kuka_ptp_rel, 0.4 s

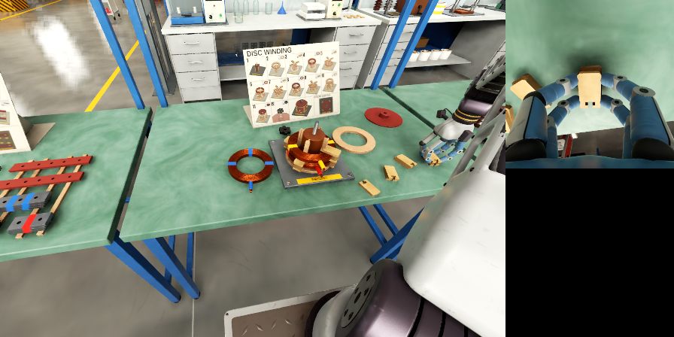R joints 51 53 70 0 56 48, 721 -547 874, 0 0 -100, -16 -99 0, 27, tips 19 -22 146, 18 21 146, -18 22 146, -18 -21 146. Torso joints 402. Base. Camera 294 176 1374, 68 -12 -72, -17 -99 0

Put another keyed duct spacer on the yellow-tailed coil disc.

PTP_REL {A1 -5.60, A2 -7.42, A3 9.56, A4 -0.01, A5 -2.18, A6 11.35}
GRIP(11.4)
SET_thumb({thumb_x 0.0, thumb_y 4.2, thumb_z -2.1})
SET_index({index_x 0.0, index_y -6.1, index_z -4.0})
SET_middle({middle_x 0.0, middle_y -6.1, middle_z -4.1})
SET_ring({ring_x 0.0, ring_y 6.1, ring_z -4.1})
